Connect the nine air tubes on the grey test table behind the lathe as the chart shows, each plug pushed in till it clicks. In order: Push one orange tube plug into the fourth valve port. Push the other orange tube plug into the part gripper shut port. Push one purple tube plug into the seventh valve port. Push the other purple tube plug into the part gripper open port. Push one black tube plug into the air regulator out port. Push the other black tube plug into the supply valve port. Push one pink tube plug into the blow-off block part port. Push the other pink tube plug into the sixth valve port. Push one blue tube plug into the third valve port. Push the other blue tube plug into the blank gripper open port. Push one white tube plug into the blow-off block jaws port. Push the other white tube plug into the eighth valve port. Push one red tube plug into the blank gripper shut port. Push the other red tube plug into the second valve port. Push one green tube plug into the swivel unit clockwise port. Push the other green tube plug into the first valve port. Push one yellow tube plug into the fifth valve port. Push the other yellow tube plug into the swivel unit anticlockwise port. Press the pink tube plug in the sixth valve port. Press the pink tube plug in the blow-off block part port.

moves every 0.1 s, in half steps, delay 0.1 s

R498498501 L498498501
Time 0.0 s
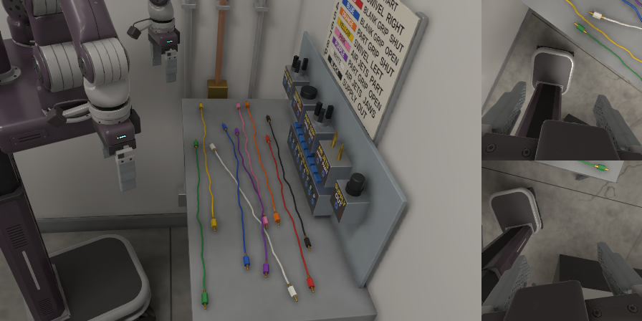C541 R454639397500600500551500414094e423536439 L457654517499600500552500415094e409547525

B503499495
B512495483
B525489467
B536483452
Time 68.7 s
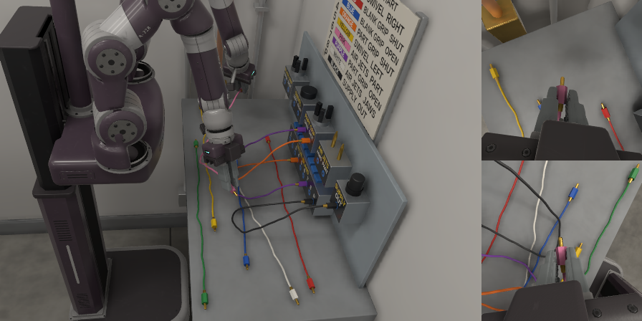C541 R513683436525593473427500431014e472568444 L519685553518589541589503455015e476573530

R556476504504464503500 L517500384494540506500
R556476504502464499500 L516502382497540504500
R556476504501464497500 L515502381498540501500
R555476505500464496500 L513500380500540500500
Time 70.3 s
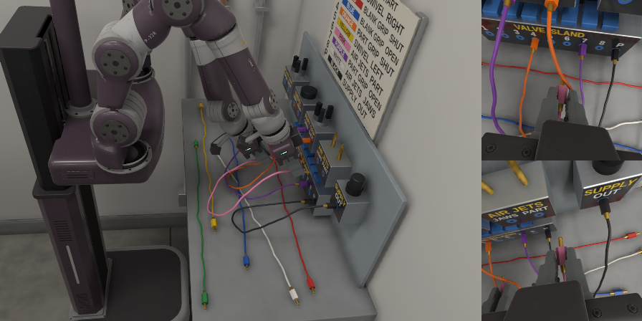C541 R553669439555584506510500400014e479567435 L538693473559579517513512402015e476587488

R509512504501494493500 L572568516502510490500
R506510503502496495500 L562558514501506493500
R506508503 L551548511
R504504503 L534534509
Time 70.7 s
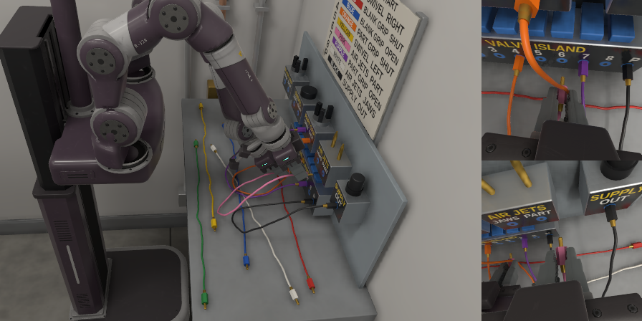C541 R556672440558581508514501401014e477573435 L553706475564575515508513401015e486602488

L522522507
R499500503 L510510506
hold
L498502501
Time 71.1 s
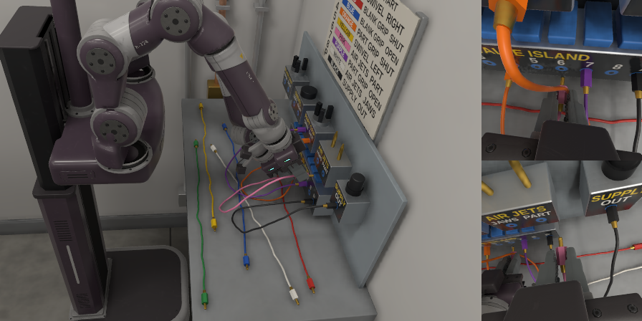C541 R557673440558581508513501401014e478574435 L557710477565575515508512401015e490607489

hold
L498500501
hold
R497496504
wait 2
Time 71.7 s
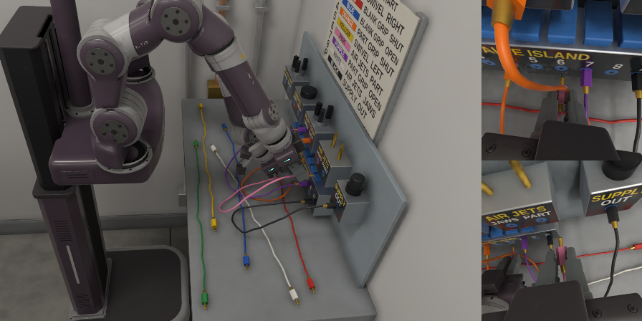C541 R557673440558581508513501401014e478574435 L557710476565575515508512401015e490608489

hold
L499498503
L503496505
L506494506
L507496505
L507496505
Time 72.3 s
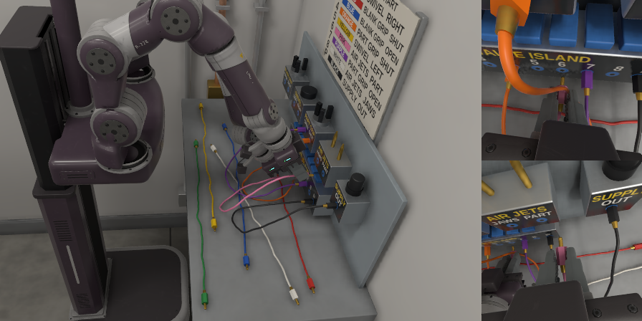C541 R557673440558581508513501401014e478574435 L558710477565575515508512401015e490607489

L507498505
L509498504
L511498503
L511496503
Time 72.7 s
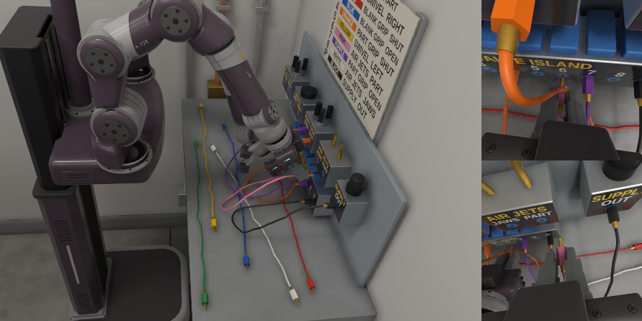C541 R557673440558581508513501401014e478574435 L560710478565575515508513401015e491608490

L510498502
L513498502500498500500
L515498503
L515496503
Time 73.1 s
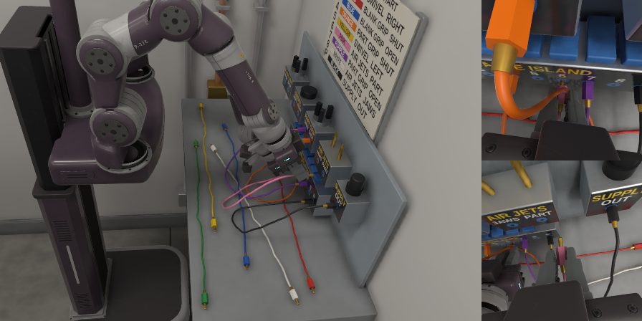C541 R556673440558581508513501401014e478574435 L561710478564575515509513401015e492608490

L516496505
L521496505
L523496506
R502500504 L525498505
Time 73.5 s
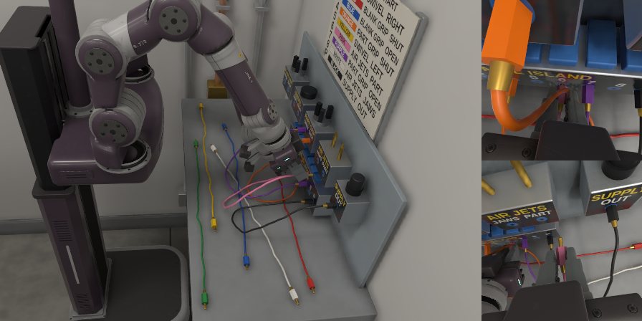C541 R556672440558581508513501401014e478574435 L563709478563576515508513401015e493609491

L525496505
L531496506
L504502503500500500500
L504498503500500496500
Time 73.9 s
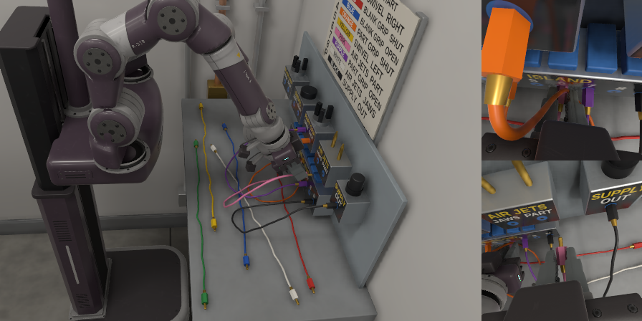C541 R555672440558581508513501401014e478574435 L563710478562577515509513401015e494609491

hold
L505498502
L505498502
hold
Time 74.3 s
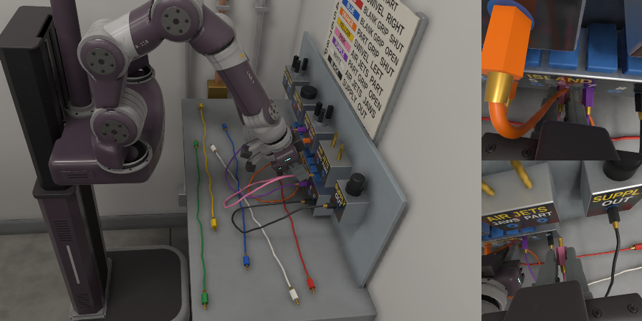C541 R557673440558581508513501401014e478574435 L563710478563576515509512401015e493609491

hold
L503496501501502497510
L498496501501502497506
L496492500
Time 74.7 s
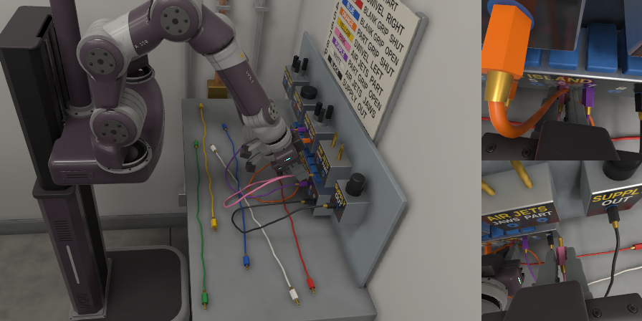C541 R556673440558581508513501401014e478574435 L563710478563576515508513401016e493609491

L487486500499500498504
L475468500500498500500
L462450500499496503500
R497498506 L451428501498494505500
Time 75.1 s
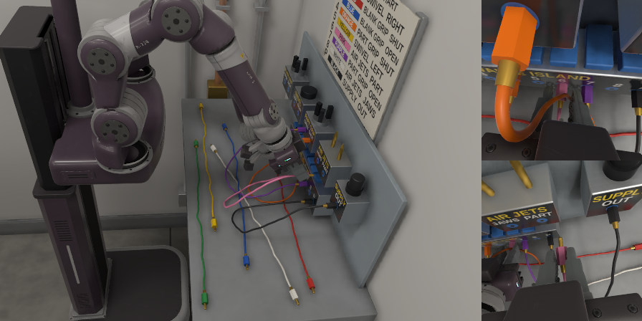C541 R557673440558581508513501401014e478574435 L561707478564575515509513401025e491606491

R499502512 L443414508497492506500
R503508523 L439406512496490509500
R507516535 L435404514497490511500
R518518538499500498500 L436406516498488513500
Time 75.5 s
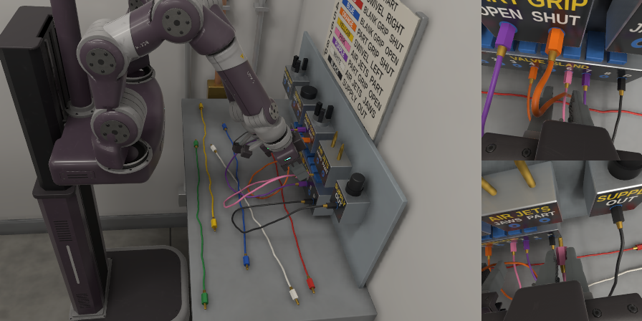C541 R557674442558581508513501401014e478575436 L550691479560578516513511401025e482589493

R523518531 L440412523498486513500
R522512520 L450432538497486515497
R516506509 L460452553497486515509
L475476554496488514500
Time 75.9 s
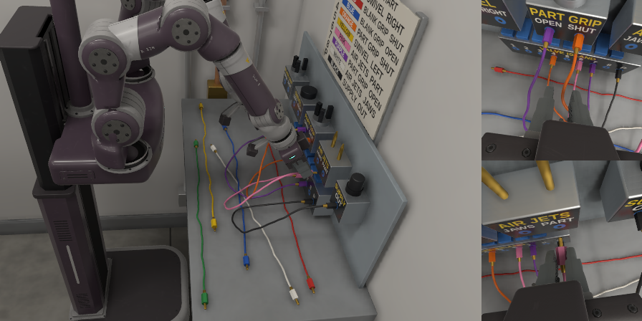C541 R562678448558581508513500401014e482580439 L539673483552583519520509402022e471574500

L485490544497490511500
L492498527
hold
hold
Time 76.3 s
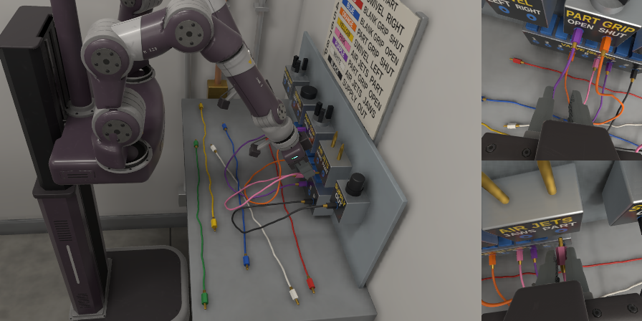C541 R563678449558581508513500401014e483581439 L535670492545587520525509404024e469569506

hold
R498498501
L498498501
hold
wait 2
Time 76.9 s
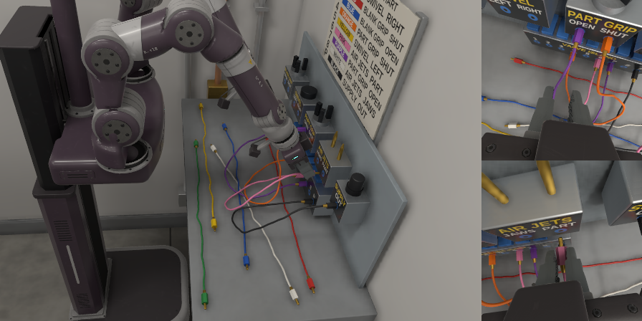C541 R563678449558581508513500401014e483581439 L535670492544587520526509404024e469569506

hold
L497498504
L496498505
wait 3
R500498500498496501500
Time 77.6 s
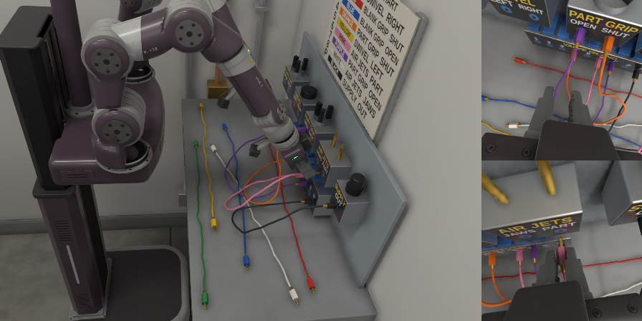C541 R563678449558581508513500401014e483581439 L535670492544587520526509404024e469569506

R501496497499494503500
R501496497500492504500
R501498497500494504500
R502498499499496503500
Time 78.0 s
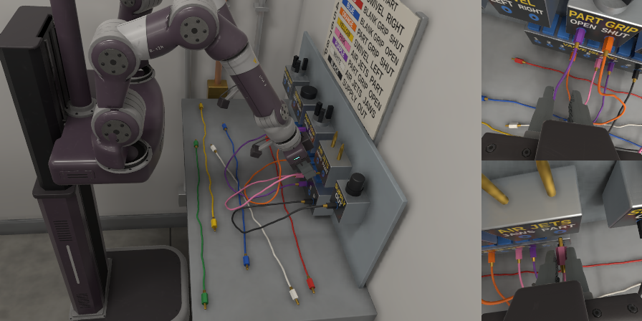C541 R563678448556582510517500401014e486578438 L535670492544587520526509404024e469569506

R505496502
R508496502
R511498503
R511498503
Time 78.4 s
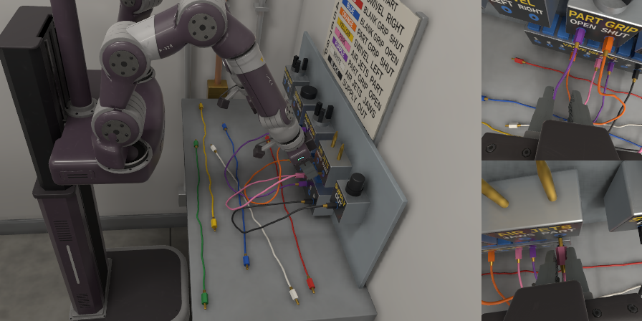C541 R565678448555583511519500402014e489577438 L535670492544587520526509404024e469569506

R510498502
R511496503
R512496505
R516496505
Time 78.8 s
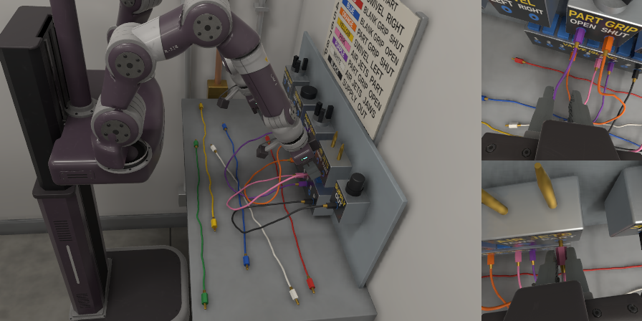C541 R567678448555583511519500402014e492577438 L535670492544587520526509404024e469569506

R515496503
R518494504
R521494505 L501500502
R525494505
